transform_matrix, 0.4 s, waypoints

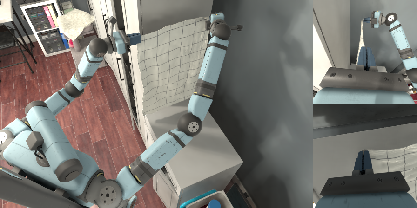R 871 -416 1541, 89 38 -25, -18 -19 -96, 2. L 607 -151 1539, 72 -70 -3, -70 -72 0, 2. Camera -127 -565 2162, 55 25 -79, 40 -92 -1
right matrix: 0.416 -0.184 0.891 0.871 -0.904 -0.191 0.383 -0.416 0.100 -0.964 -0.245 1.541; gripper: 0.002
left matrix: 0.017 -0.698 0.716 0.607 -0.023 -0.716 -0.698 -0.151 1.000 -0.005 -0.028 1.539; gripper: 0.002

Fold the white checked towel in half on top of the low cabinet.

right matrix: 0.419 -0.214 0.883 0.826 -0.900 -0.226 0.372 -0.466 0.120 -0.950 -0.287 1.496; gripper: 0.000
left matrix: 0.017 -0.756 0.654 0.564 -0.027 -0.654 -0.756 -0.196 0.999 -0.005 -0.032 1.493; gripper: 0.000
